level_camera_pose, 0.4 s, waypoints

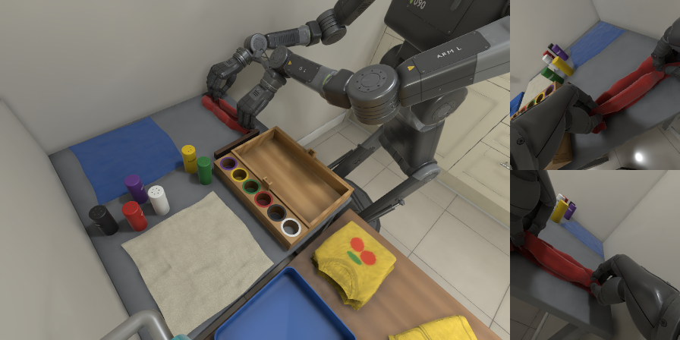R -85 584 795, -31 91 -26, -70 -40 -59, 0, tips 14 48 120, 21 59 125, 3 57 125, -12 54 122, -28 56 109. L 20 584 669, -4 100 6, 78 0 62, 0, tips 19 -45 123, 21 -58 127, 4 -51 124, -13 -49 122, -27 -51 109. Base. Camera 608, 6 78 62, 100 -8 0
R479646449469591474430460441000t500500500i500500500m500500500r500500500l500500500 L505646417496600506578500562000t500500500i500500500m500500500r500500500l500500500 B500500500

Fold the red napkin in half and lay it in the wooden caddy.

Rt501501501i499493499m501498499r500498500l500499500 L505646417496600506578500562006t497510502i500501499m500494501r500492500l500492500
